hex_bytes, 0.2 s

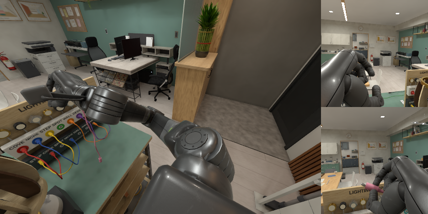R -324 165 266, -87 48 5, -30 -62 73, 1, tips 18 34 106, 19 56 108, 7 45 62, -10 43 56, -22 42 51. L -462 145 -305, -9 48 87, 74 61 -26, 10, tips 17 -29 107, 18 -64 108, 6 -43 74, -10 -40 66, -21 -39 60. Base. Head -61 38. Camera 618, 0 61 79, 100 0 0

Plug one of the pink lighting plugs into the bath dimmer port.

79287C80B6EF6F78D1FEC7F57D981A7F7819819800800800800800800800800800800800800800800800E5D800800800800800800800800800800800800800800800800800800800800
